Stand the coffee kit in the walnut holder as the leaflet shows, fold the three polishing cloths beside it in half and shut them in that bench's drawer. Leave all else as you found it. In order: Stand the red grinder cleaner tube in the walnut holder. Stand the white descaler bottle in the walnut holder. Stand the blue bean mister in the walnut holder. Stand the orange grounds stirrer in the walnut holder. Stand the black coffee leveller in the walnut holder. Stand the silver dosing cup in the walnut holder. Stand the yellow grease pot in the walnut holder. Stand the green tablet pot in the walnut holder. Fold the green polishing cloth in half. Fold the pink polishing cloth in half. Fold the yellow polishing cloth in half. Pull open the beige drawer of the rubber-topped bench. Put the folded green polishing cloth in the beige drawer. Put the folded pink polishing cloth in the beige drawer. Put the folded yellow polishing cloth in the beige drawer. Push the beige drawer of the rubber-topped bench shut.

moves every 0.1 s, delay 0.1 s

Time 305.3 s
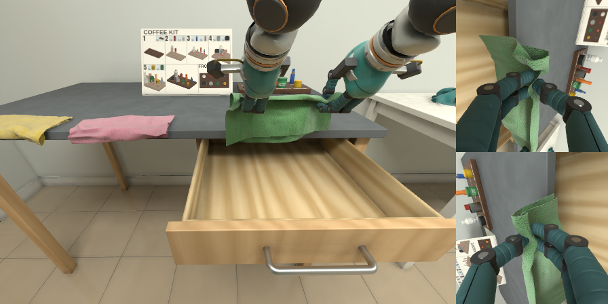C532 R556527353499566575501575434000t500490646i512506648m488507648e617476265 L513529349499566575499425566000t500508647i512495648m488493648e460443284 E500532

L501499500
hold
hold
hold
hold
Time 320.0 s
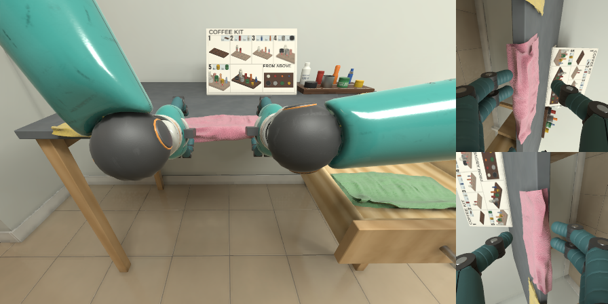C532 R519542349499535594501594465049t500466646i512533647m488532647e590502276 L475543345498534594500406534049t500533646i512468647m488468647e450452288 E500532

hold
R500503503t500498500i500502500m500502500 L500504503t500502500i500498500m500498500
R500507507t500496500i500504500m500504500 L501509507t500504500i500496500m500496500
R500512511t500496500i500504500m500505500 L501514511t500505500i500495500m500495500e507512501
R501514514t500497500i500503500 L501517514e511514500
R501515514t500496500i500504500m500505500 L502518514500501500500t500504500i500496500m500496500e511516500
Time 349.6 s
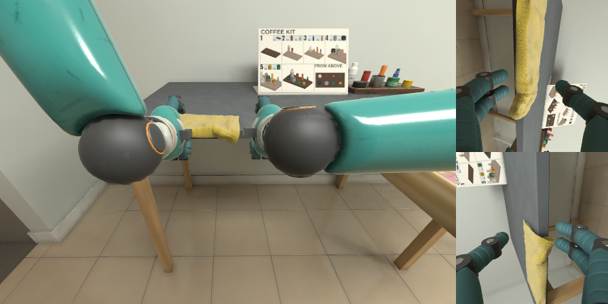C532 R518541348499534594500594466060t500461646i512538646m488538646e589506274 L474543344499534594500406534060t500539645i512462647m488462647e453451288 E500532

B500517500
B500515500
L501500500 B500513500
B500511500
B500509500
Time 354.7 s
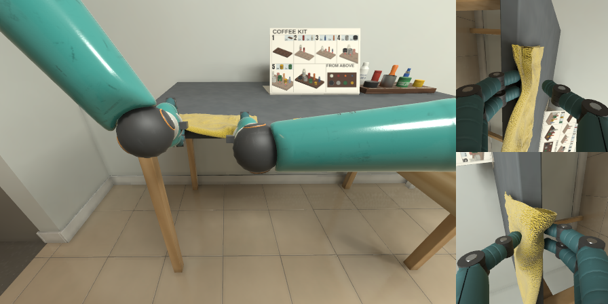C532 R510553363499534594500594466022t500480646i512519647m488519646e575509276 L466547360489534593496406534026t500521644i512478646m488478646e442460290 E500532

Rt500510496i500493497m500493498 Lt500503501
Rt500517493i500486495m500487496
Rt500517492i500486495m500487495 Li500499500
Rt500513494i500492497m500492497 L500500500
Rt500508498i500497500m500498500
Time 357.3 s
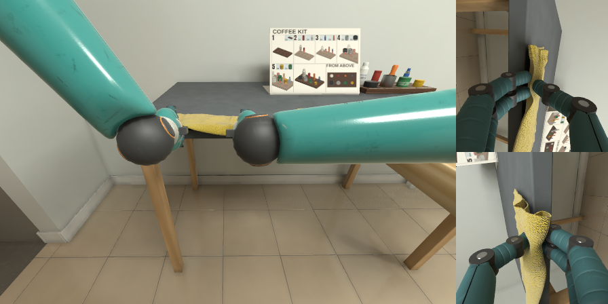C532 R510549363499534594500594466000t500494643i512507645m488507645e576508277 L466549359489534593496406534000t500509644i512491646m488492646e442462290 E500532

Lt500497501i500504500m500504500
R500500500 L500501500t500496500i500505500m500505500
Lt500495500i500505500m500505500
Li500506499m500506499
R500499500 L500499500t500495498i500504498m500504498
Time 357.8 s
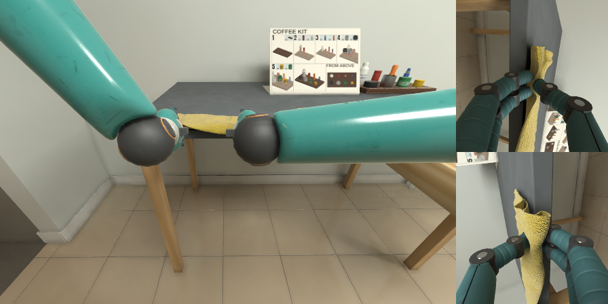C532 R510549363499534594500594466000t500494643i512507645m488507645e576508277 L466550359489534593496406534000t500509647i512493648m488493648e442463290 E500532

R500495499498500500500 L500495498498500500500t500485492i500512494m500512494
R500491498497500500500 L500491497497500500500t500476487i500518491m500519491
R500485497495499500500 L499486496495500499500t500473484i500521489m500521489e485485498
R501483495494500500500 L499484494494500499500e477484497
R500480495494500500500 L500481494494500499500e477483496
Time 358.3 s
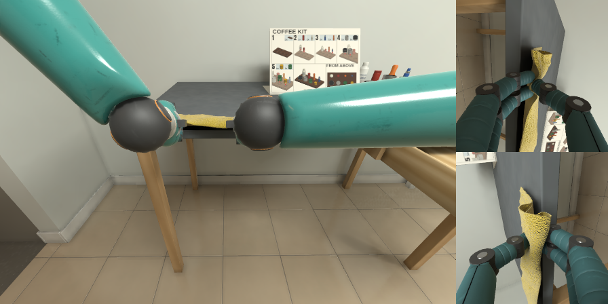C532 R510544362499539592500592461000t500494643i512507645m488507645e578505278 L466545358489539591495408539000t500507646i512496647m488495647e439458289 E500532

R500481494493500500500 L500482493493500499500e478484496
R502480494493500500500 L500481492493500499500e479483495
R502481492493500500500 L501481491493500499500e485480494
R502480491493500500500 L502481490493500500500
R503481489493500499500 L504482489493500500500
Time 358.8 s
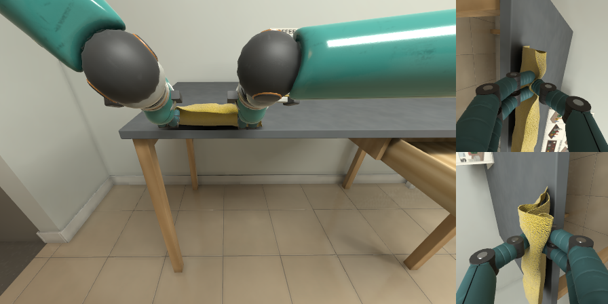C532 R511534357499551586500586449000t500494643i512507645m488507645e581497281 L467535353490551586494414550000t500507646i512496647m488495647e428449287 E500532

R506482488493500499500 L506483487493500499500
R508484487493500500500 L509484487493500499500
R514486489494500500500 L514487489494500499500
R520490491494500500500 L521491492495500499500e515487498
R526495494 L526495495496500500500
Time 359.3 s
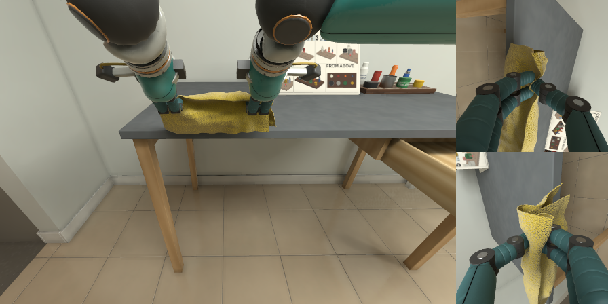C532 R516526351499561579501579439000t500494643i512507645m488507645e587490281 L472527347491561579493421561000t500507646i512496646m488496647e427438284 E500532

R529498497498500500500 L528498498497499500500
R529501498498500500500 L529500498
R528499499498500500500 L529500498499500500500
R529500499498500500500 L529500498498500500500e524502501
R529500498498501500500 L529500499e524501501
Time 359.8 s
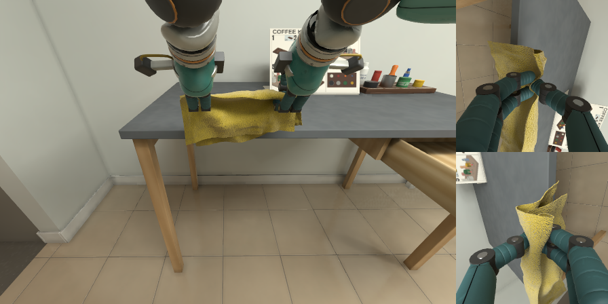C532 R531525349499564577501577436000t500494643i512507645m488507645e600486276 L487526345491564576493423564000t500507646i512496646m488496647e439437285 E500532

R528500498 L528499499499500499500e522502500
R525502498498500500500 L524502498
R522498500 L521498499499500500500
R518501499 L517501498
R513501499499500500500 L513500499499501500500
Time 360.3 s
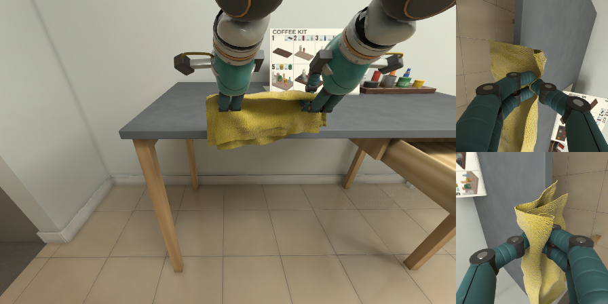C532 R545525349499566575501575434000t500494643i512507645m488507645e611483270 L501526344491566574492425566000t500507646i512496646m488496647e450439285 E500532

R509500500 L509501500
R504500500
L501500500
hold
hold
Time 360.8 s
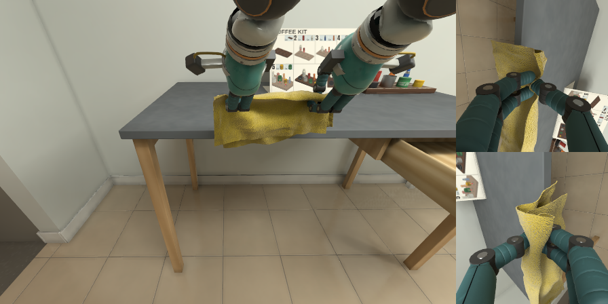C532 R548525348499567574501574433000t500494643i512507645m488507645e614482267 L504526344492567574493425566000t500507646i512496646m488496647e453440285 E500532

hold
hold
hold
hold
hold
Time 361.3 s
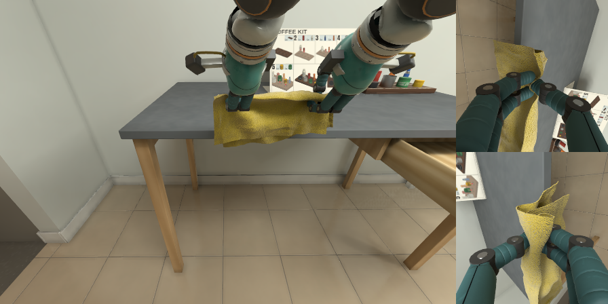C532 R548525348499567574501574433000t500494643i512507645m488507645e613482267 L504526344492567574493425566000t500507646i512496646m488496647e453440285 E500532

hold
hold
hold
hold
hold
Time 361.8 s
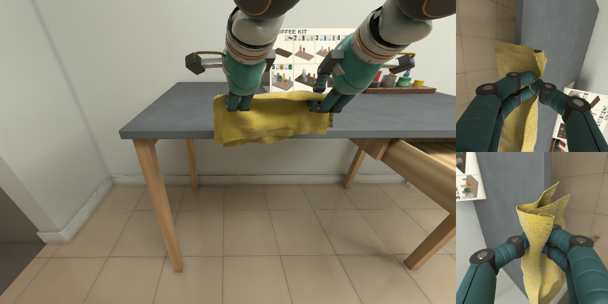C532 R548525348499567574501574433000t500494643i512507645m488507645e613482267 L504526344492567574493425566000t500507646i512496646m488496647e453440285 E500532

hold
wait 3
B500499500
B500497500
B500494500
B500492500
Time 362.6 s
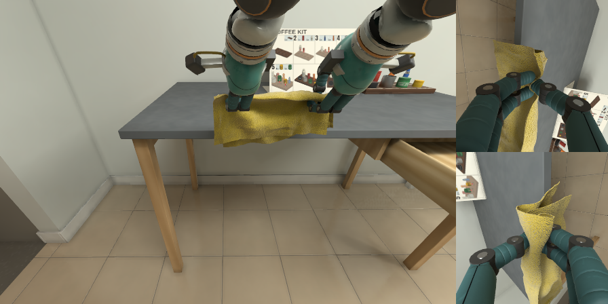C532 R548525348499567574501574433000t500494643i512507645m488507645e613482267 L504526344492567574493425566000t500507646i512496646m488496647e453440285 E500532

B500490500
B500488500
B500485500
B500483500
B500481500
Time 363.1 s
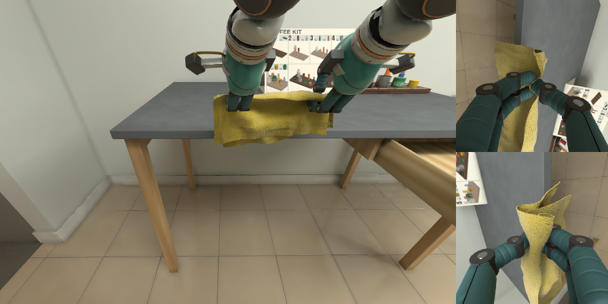C532 R548525348499567574501574433000t500494643i512507645m488507645e613482267 L504526344492567574493425566000t500507646i512496646m488496647e452440285 E500532

B500479500
B500478500
B500476500
B500474500
B500472500
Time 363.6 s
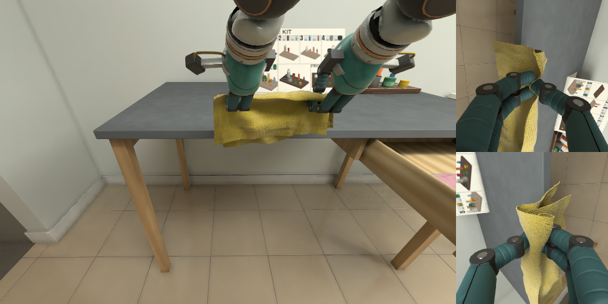C532 R548525348499567574501574433000t500494643i512507645m488507645e612482267 L504526344492567574493425566000t500507646i512496646m488496647e451440285 E500532

B500470500
B500469500
B500468500
B500466500
B499465500
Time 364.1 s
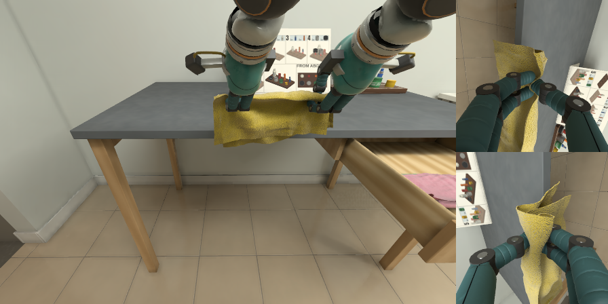C532 R548525348499567574501574433000t500494643i512507645m488507645e612482267 L504526344492567574493425566000t500507646i512496646m488496647e451440285 E500532

B499464500
B500463499
B500462499
B500461500
B500460500
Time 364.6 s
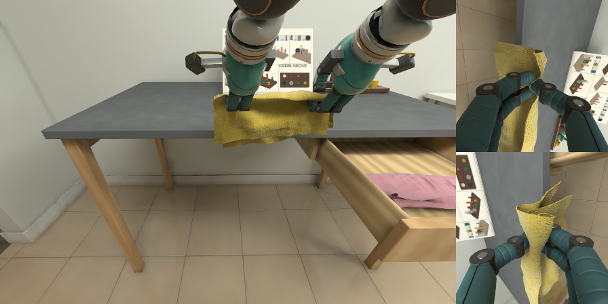C532 R548525348499567574501574433000t500494643i512507645m488507645e611482267 L504526344492567574493425566000t500507646i512496646m488496647e451440285 E500532

B500460500
B500460500
B500460500
B500460500
B500460500
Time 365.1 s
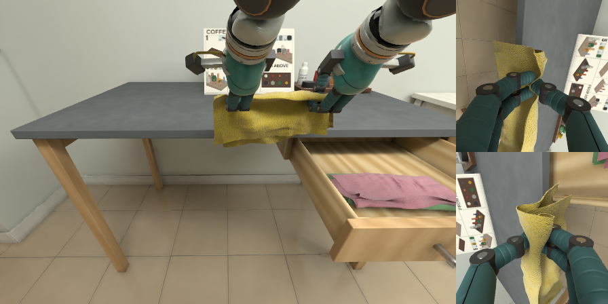C532 R548525348499567574501574433000t500494643i512507645m488507645e611482267 L504526344492567574493425566000t500507646i512496646m488496647e451440285 E500532

B500459500
B500460500
B500460500
B500461500
B500461500
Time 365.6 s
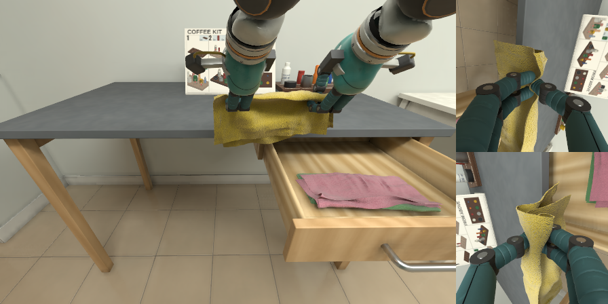C532 R548525348499567574501574433000t500494643i512507645m488507645e611482267 L504526344492567574493425566000t500507646i512496646m488496647e451440285 E500532

B500463500
B500463500
B500464500
B500465500
B499467500
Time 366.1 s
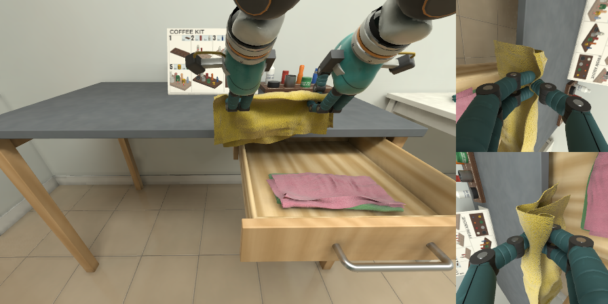C532 R548525348499567574501574433000t500494643i512507645m488507645e611482267 L504526344492567574493425566000t500507646i512496646m488496647e451440285 E500532

B499468500
B500469500
B500471500
B500473499
B500475500
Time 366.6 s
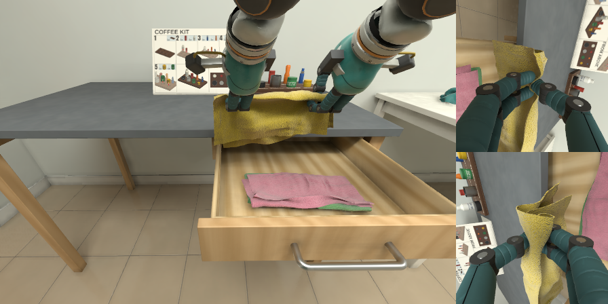C532 R548525348499567574500574433000t500494643i512507645m488507645e612482267 L504526344492567574493425566000t500507646i512496646m488496647e451440285 E500532

B500476500
B500478500
B500480500
B500482500
B500484500
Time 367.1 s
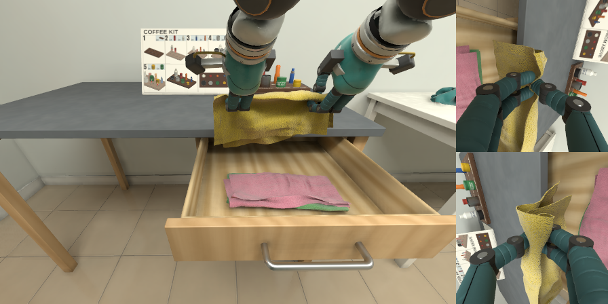C532 R548525348499567574501574433000t500494643i512507645m488507645e612482267 L504526344492567574493425566000t500507646i512496646m488496647e452440285 E500532

B500486500
B500488500
B500490500
B500493500
B500495500
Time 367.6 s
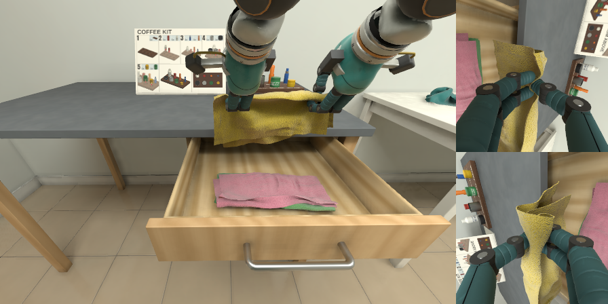C532 R548525348499567574501574433000t500494643i512507645m488507645e613482267 L504526344492567574493425566000t500507646i512496646m488496647e452440285 E500532

hold
hold
hold
R499504502 L499504502
R500509504 L500509504
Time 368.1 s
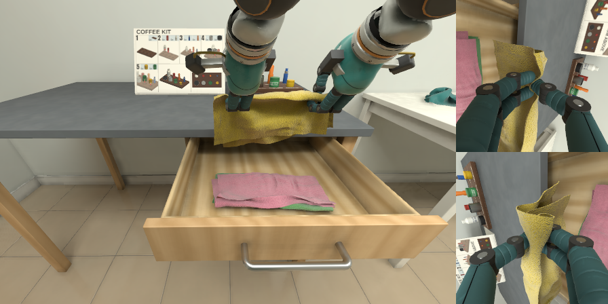C532 R548525348499567574501574433000t500494643i512507645m488507645e614482267 L504526344492567574493425566000t500507646i512496646m488496647e453440285 E500532

R500514506499500500500 L500515506499500500500
R500516508 L499518508
R499520510499500500500 L498521510499500500500
R499522510 L499522511499500500500
R499522511499500500500 L500522511498500499500
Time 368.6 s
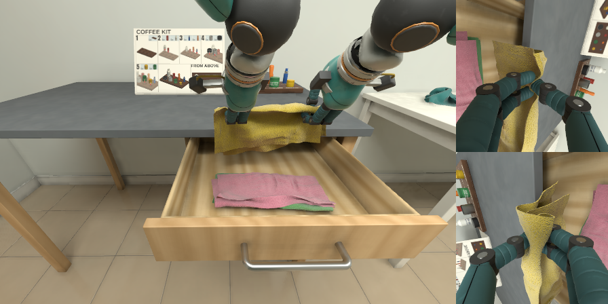C532 R548534353499568573501573432000t500494643i512507645m488507645e611486269 L503535348492568573493426567000t500507646i512496646m488496647e454447287 E500532

R500521511 L499521511e504516502
R500520511499500500500 L499520512499500500500
R499520510 L500519512499500500500
R500520510499500500500 L499520511498500500500
R500520509498500500500 L500520508498500500500
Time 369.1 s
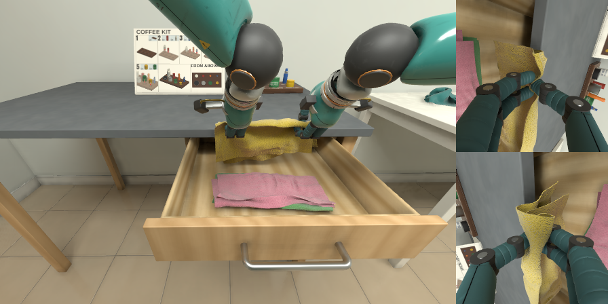C532 R547545358499569572501572431000t500494643i512507645m488507645e606491270 L503547355492570571492428569000t500507646i512496646m488496647e456457288 E500532

R500520506498500500500 L500519498497500499500
R500520501497500500500 L500517487495500499500
R500517491495500500500 L500514480494500499500
R500514482493500500500 L500514477493500499500
R501513478492500500500 L500514477493500499500e499499500
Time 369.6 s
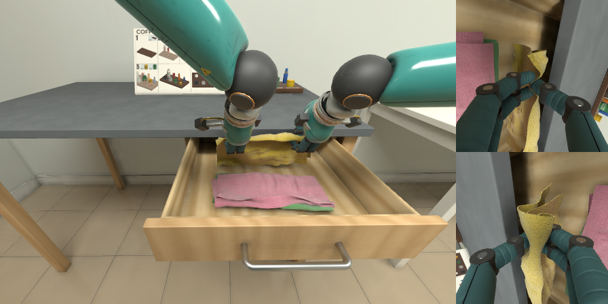C532 R547556358499574567501567426000t500494643i512507645m488507645e603495271 L503556350493576565491435575000t500507646i512496646m488496647e456463288 E500532

R501513478493500500500 L501513478493500500500
R501513479494500500500 L501513479494500500500
R500514479494500500500 L500515479494500499500
R500514480494500500500 L500514479494500499500
R500514481495500500500 L500514480494500499500
